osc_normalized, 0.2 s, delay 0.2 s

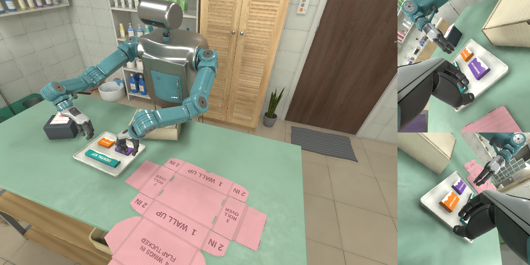R 658 -128 843, 9 3 -100, 2 100 4, 24, tips 15 28 124, 22 67 126, 4 66 125. L 659 119 844, 9 -3 -100, -2 100 -3, 24, tips 15 -27 124, 21 -66 126, 4 -66 125. Base. Camera 1118 627 1465, -72 -30 -63, -41 91 3

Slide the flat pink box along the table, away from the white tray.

[0.055, -0.050, 0.051, 0.035, -0.016, -0.237, 0.49, 0.000, 0.000, 0.000, 0.000, 0.000, 0.000, 0.000, 0.000, 0.000, 0.060, 0.040, 0.054, -0.034, -0.002, 0.247, 0.51, 0.000, 0.000, 0.000, 0.000, 0.000, 0.000, 0.000, 0.000, 0.000, 0.000, 0.000, 0.000]
